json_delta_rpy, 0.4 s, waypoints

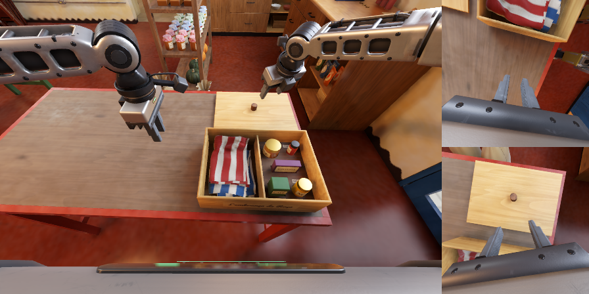R 606 -178 984, 37 6 -93, 33 -94 7, 55. L 395 165 1012, 0 0 -100, -100 4 0, 25. Base. Head 0 54. Camera 113 0 1340, 58 0 -81, 0 -100 0

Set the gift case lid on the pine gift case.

{"right": {"position": {"x": 73.7, "y": 21.5, "z": -8.0}, "rotation": {"roll": 6.3, "pitch": -4.3, "yaw": -21.3}, "grip": 0.53}, "head": {"pan": 0.0, "tilt": -0.1}}
